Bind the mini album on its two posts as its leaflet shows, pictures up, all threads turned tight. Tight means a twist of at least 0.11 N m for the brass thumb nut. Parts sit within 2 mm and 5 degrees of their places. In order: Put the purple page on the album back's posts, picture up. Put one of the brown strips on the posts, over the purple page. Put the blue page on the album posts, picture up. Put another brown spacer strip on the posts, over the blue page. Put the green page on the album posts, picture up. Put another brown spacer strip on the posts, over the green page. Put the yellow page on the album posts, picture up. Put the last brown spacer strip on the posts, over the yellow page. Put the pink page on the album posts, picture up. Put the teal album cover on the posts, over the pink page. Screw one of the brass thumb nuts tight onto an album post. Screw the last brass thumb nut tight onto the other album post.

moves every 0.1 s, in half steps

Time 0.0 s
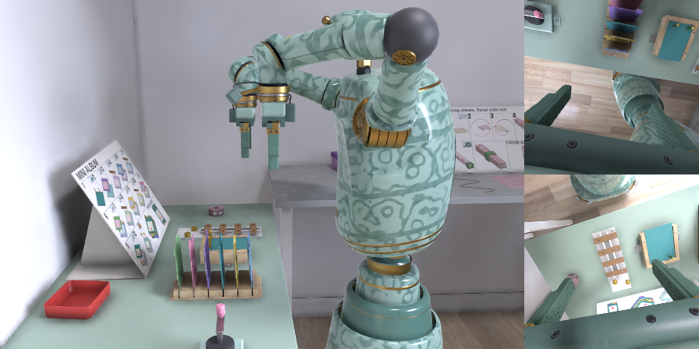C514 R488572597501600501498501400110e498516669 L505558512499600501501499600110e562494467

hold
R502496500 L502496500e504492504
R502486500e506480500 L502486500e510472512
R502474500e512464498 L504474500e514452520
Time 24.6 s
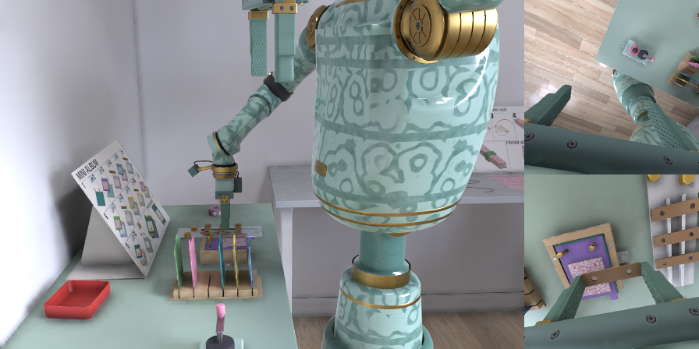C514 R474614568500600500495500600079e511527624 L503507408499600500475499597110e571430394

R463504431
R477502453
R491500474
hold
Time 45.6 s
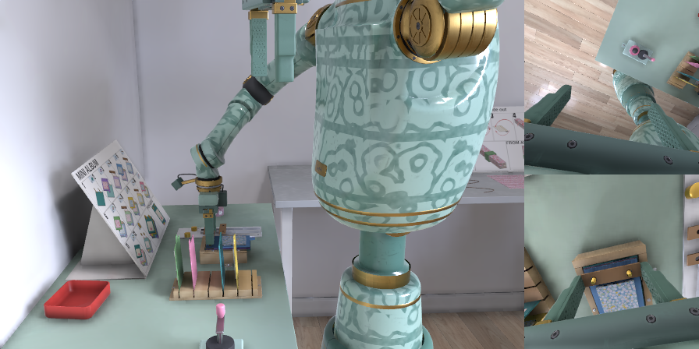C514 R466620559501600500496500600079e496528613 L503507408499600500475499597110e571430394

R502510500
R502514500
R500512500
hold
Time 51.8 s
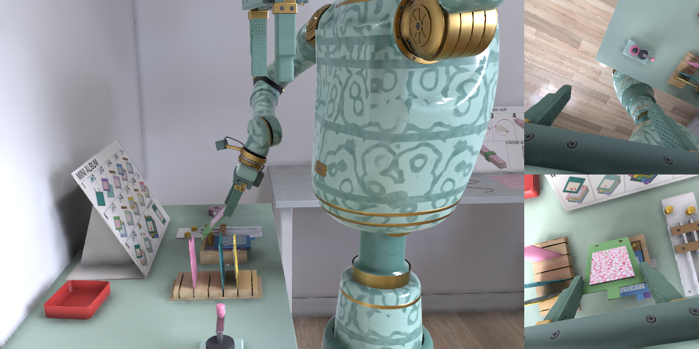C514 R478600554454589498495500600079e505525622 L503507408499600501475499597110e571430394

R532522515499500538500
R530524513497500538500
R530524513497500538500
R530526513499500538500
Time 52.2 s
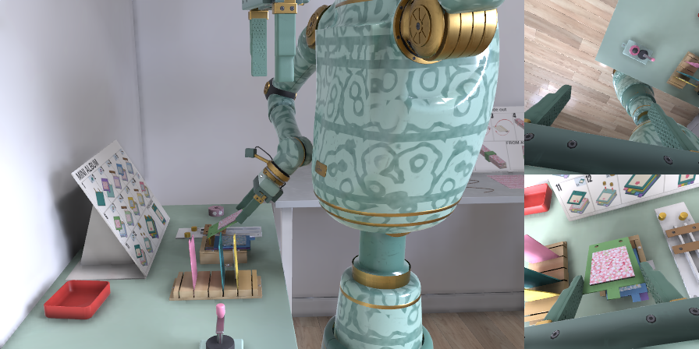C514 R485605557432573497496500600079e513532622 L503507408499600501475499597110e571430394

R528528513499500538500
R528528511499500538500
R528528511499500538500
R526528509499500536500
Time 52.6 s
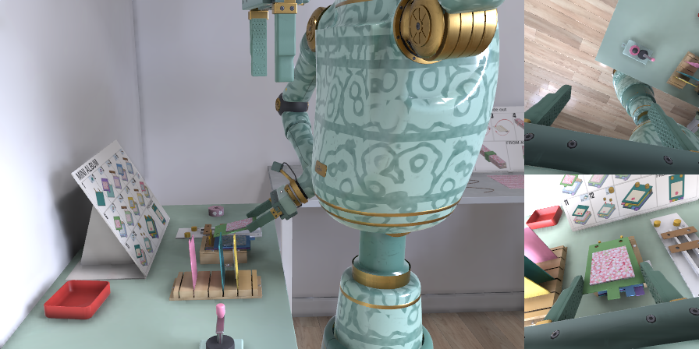C514 R490610559416555496496500600079e522541618 L503507408499600501475499597110e571430394

R524524509499500532500
R514516504500500520500
R504508502500500510500
R500504500
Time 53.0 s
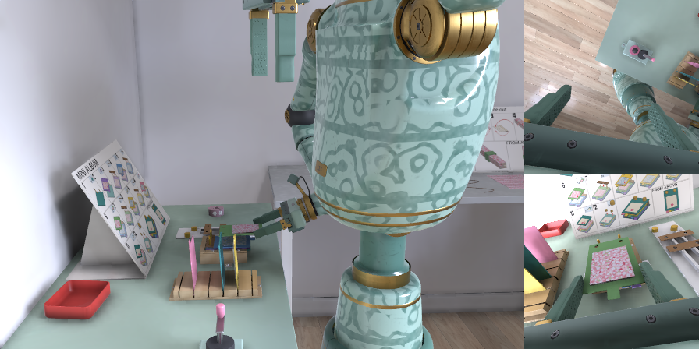C514 R494615560407537496495500600079e527547614 L503507408499600501475499597110e571430394

hold
hold
hold
R482498500
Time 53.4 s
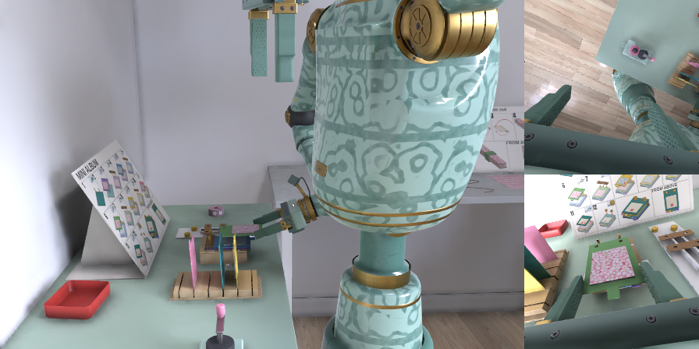C514 R494615560407537496495500600079e527547614 L503507408499600500475499597110e571430394

R466496499
R460498499e472492499
R464500499
R478506500
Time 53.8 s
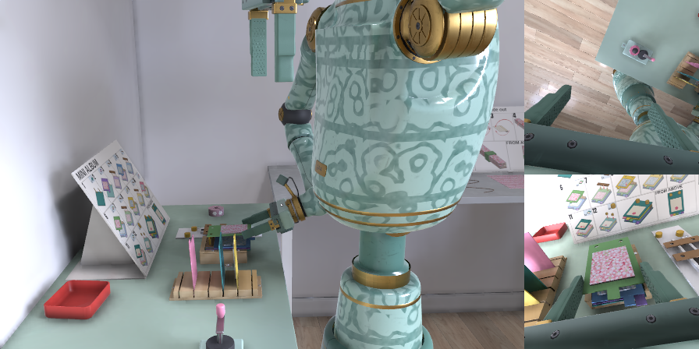C514 R486615560407537496495500600079e523546613 L503507408499600500475499597110e571430394

R492510500
R498512500
R500512500
R500512500
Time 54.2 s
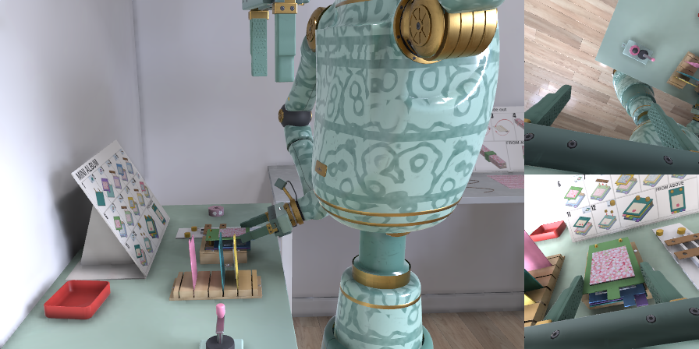C514 R486618560407537496495500600079e522547612 L503507408499600500475499597110e571430394

R502510500
hold
hold
R500500500
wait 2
R500506500500498498500
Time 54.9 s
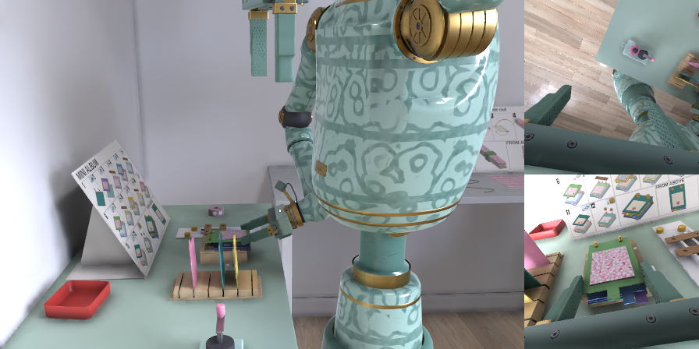C514 R486619560407537496495500600079e523548612 L503507408499600501475499597110e571430394

R500512500500498494500
R500510500
R500504500502500498513
hold
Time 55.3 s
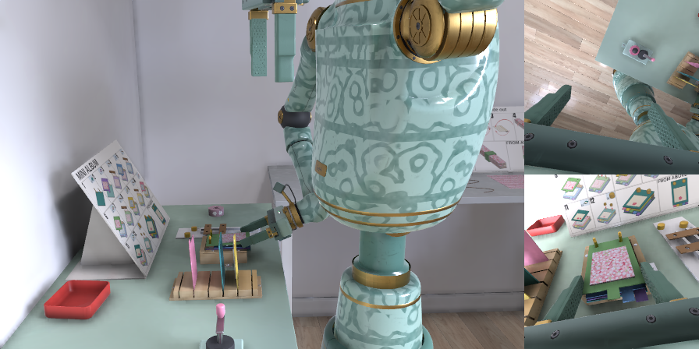C514 R486621560408539495495499600092e522548611 L503507408499600500475499597110e571430394

hold
hold
R500496500
R502482500500500496500
R500468504500500488500
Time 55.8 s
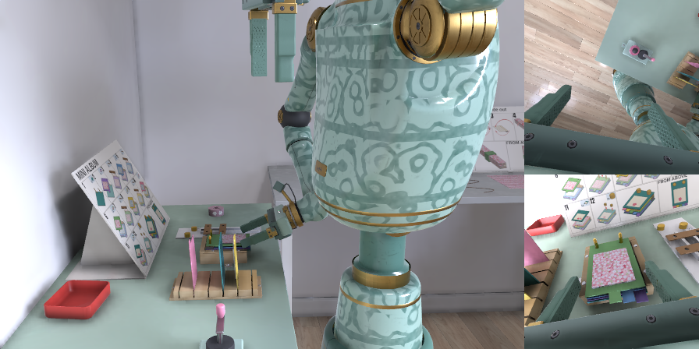C514 R486619560409540496495499600092e522547612 L503507408499600501475499597110e571430394

R494460514500500480500
R489462524501500472500
R483476536501500466500
R479492546501500464500
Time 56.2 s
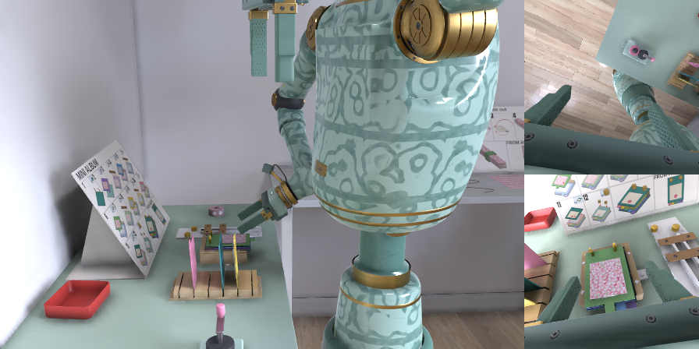C514 R484612565418557496495499600092e517535621 L503507408499600500475499597110e571430394

R479500550501500464500
R479500550503500466500
R481498550503500464500
R481498550501500464500
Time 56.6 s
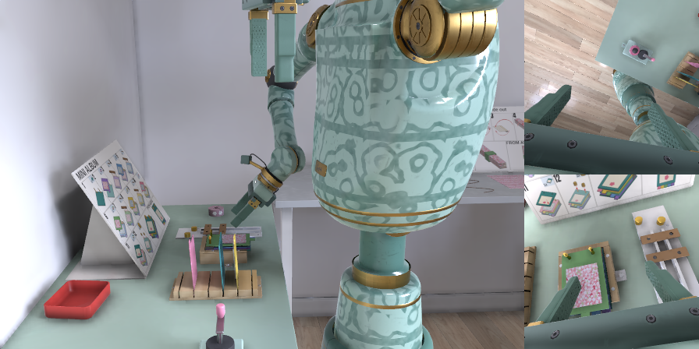C514 R479612575436577497495499600092e513520629 L503507408499600500475499597110e571430394

R481498552501500464500
R481500552503500464500
R481502550503500464500
R483508548501500464500
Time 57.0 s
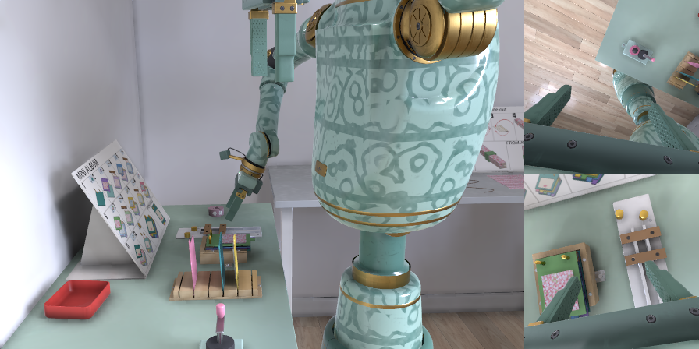C514 R475612586458591499495499600092e512508633 L503507408499600500475499597110e571430394

R485516546501500464500
R485524544503500464497
R487532542503500464500
R487538540501500464500
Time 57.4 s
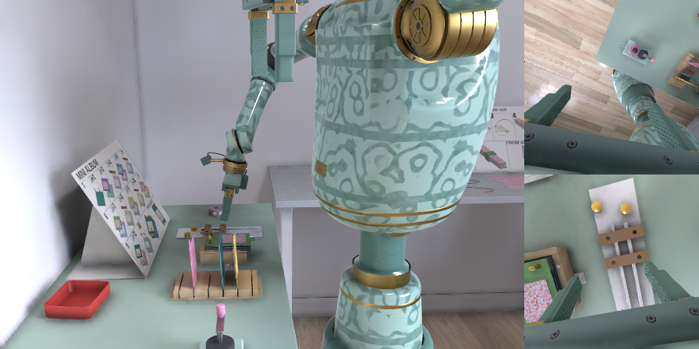C514 R472617595482598500495499600089e509507632 L503507408499600500475499597110e571430394

R491536532501500468500
R493528524501500476500e468516479
R498516514500500486500
hold
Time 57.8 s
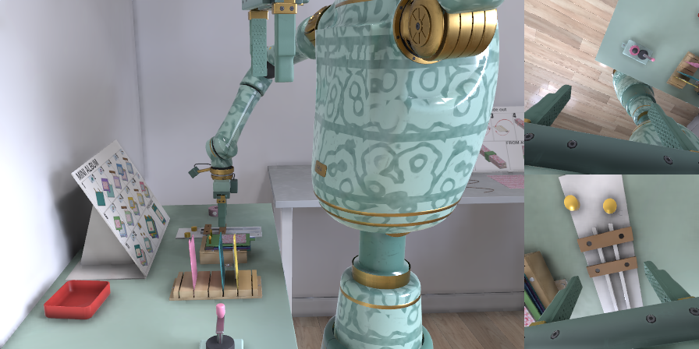C514 R470623601499600499495501600089e504510628 L503507408499600501475499597110e571430394

hold
hold
hold
hold
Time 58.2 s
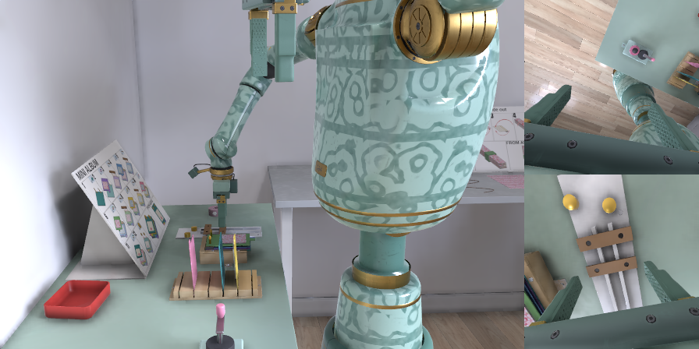C514 R470623601500600500495500600089e504510628 L503507408499600500475499597110e571430394

R500516500
R502532500
R502534500
R500524500
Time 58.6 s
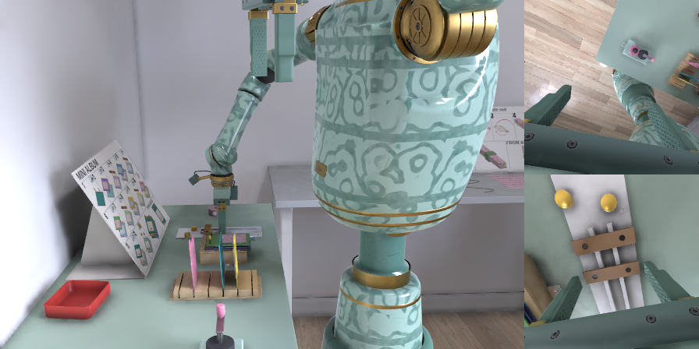C514 R470629601500600500495500600089e502513626 L503507408499600500475499597110e571430394

R500512500
R500504500
hold
R500500500500500500487
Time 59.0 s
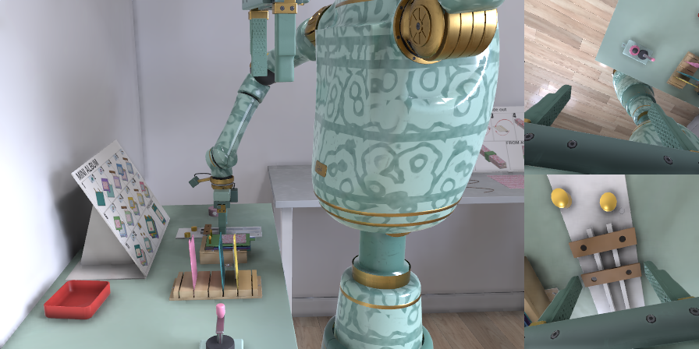C514 R470630601500600500495500600089e502515625 L503507408499600500475499597110e571430394

hold
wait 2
R500496500
R500478498
R500458494
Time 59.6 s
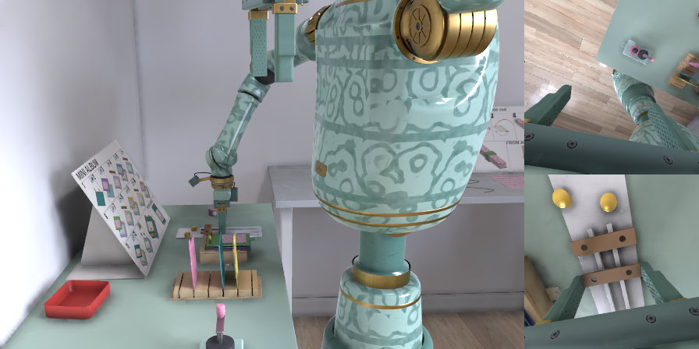C514 R470629601500600500495500600079e502513626 L503507408499600500475499597110e571430394

R499440472
R497434444
R496444418
R496460402
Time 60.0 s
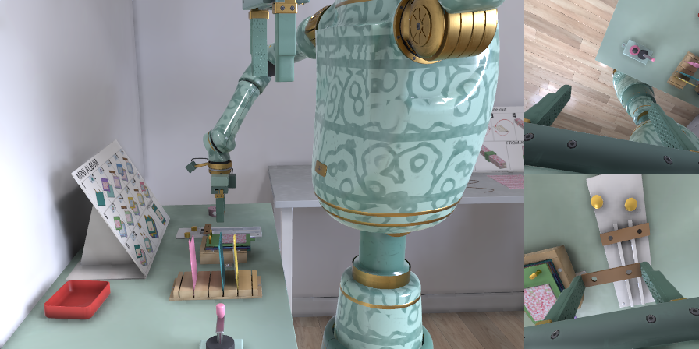C514 R469616590500600500495500600079e503509628 L503507408499600500475499597110e571430395

R498482392
R502496390
R504504398
R504504412
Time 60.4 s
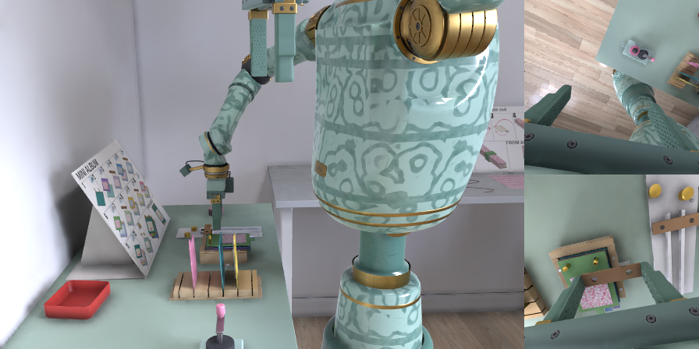C514 R469614568500600500495500600079e494515620 L503507408499600500475499597110e571430395

R503502440e471518465
R503500466
hold
R502500498
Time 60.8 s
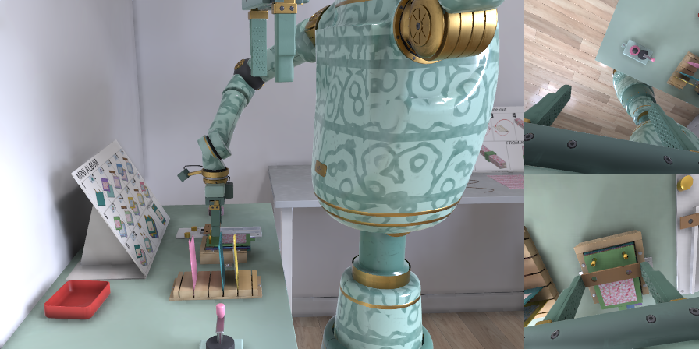C514 R470615559500600500495500600079e490518615 L503507408499600500475499597110e571430394

hold
hold
R494502500
R486506500
R482506500
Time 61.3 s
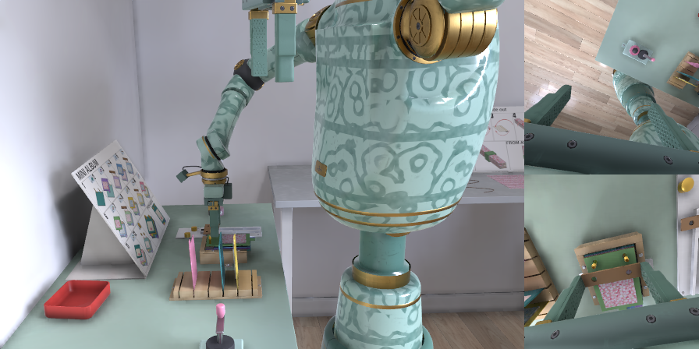C514 R468615559500600500495500600079e490518614 L503507408499600500475499597110e571430394

R482506502
R488510502500500500500
R494512500
R500512500
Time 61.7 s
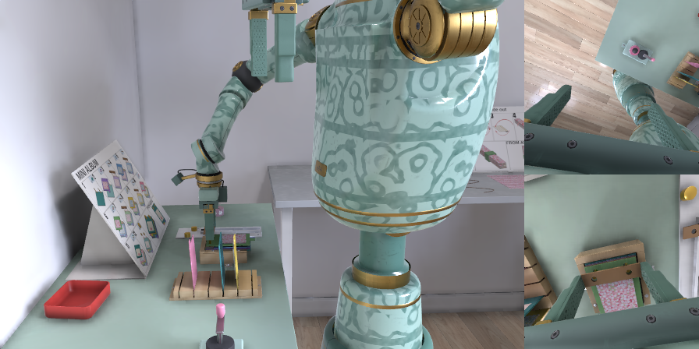C514 R466617559500600500495500600079e489519613 L503507408499600501475499597110e571430394

R502512500
R502512500
R500510500
hold
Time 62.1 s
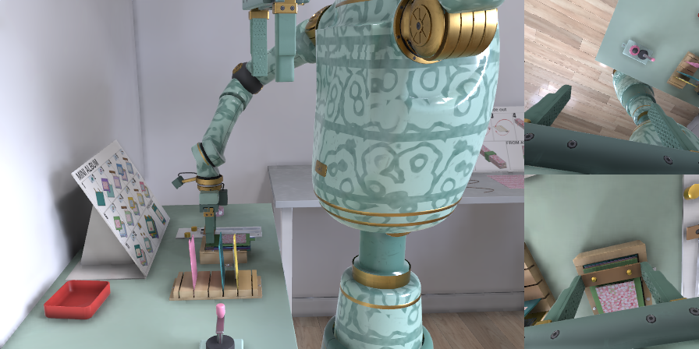C514 R466619559500600500495500600080e489520612 L503507408499600501475499597110e571430394

hold
R500506500500500498500
hold
hold
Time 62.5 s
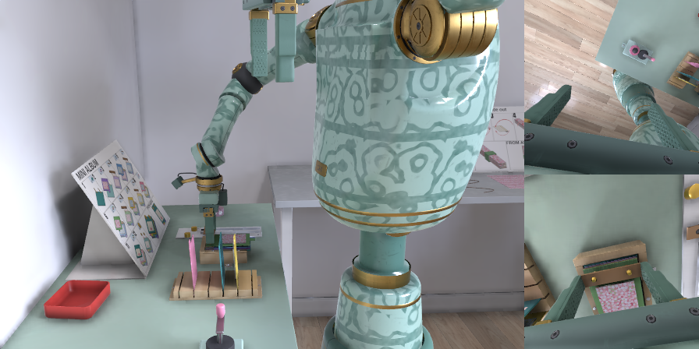C514 R466619559501600500495500600080e489520612 L503507408499600501475499597110e571430394

R498500502
R498494502
R498496500
R500502500
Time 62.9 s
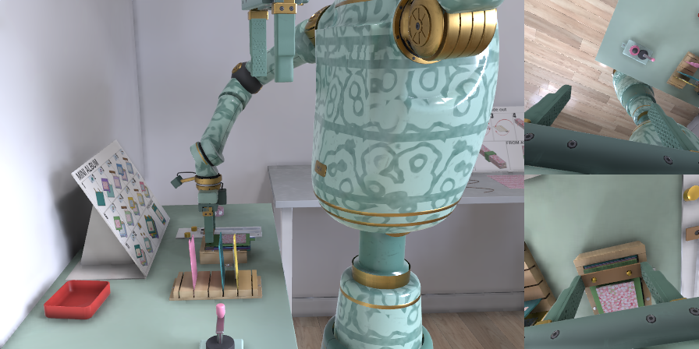C514 R466619559501600500495500600079e489520612 L503507408499600501475499597110e571430394

R502506500
R502506500
R500504500
hold
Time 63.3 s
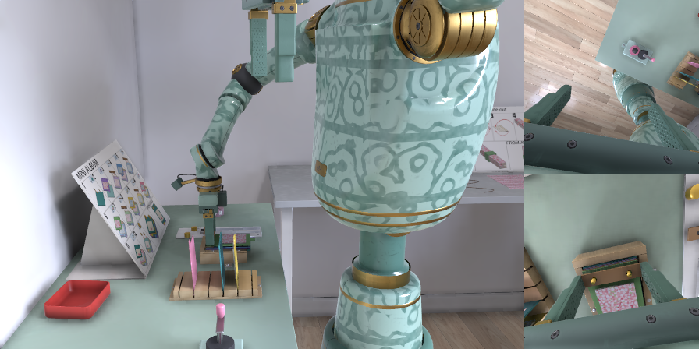C514 R466620559501600500495500600079e489521611 L503507408499600500475499597110e571430394

hold
hold
R502504498
R502510498
hold
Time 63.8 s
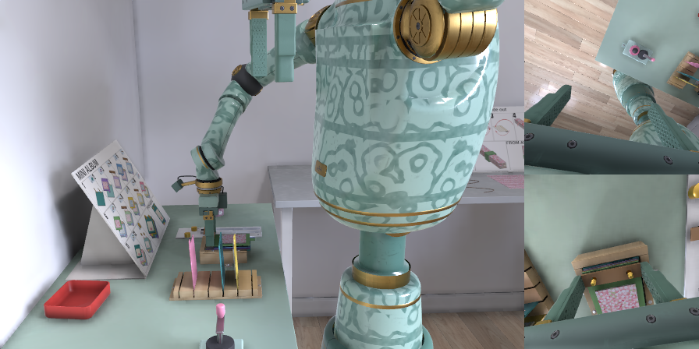C514 R466622559501600500495500600079e489521611 L503507408499600500475499597110e571430394

R500502500500500500513
hold
hold
hold
R500496500
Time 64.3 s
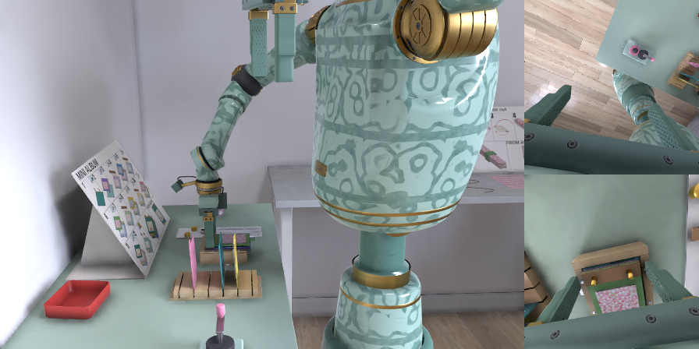C514 R466622559501600500495500600092e489522611 L503507408499600500475499597110e571430394

R502482500
R504462498500500496500
R512440484500500490500
R521426468500500486500
